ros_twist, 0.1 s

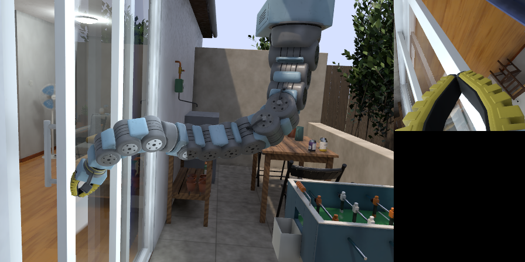R 242 -676 961, -37 -54 -76, 51 -80 32, 0. Base. Camera 1214 -272 1327, -99 -3 -15, -4 100 5

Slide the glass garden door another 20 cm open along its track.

twist: {linear: {x: -0.052, y: -0.172, z: -0.001}, angular: {x: -0.04, y: 0.02, z: 0.01}}
gripper: {position: 0.000}
cmd_vel: {linear: {x: 0.000, y: 0.000}, angular: {z: 0.00}}
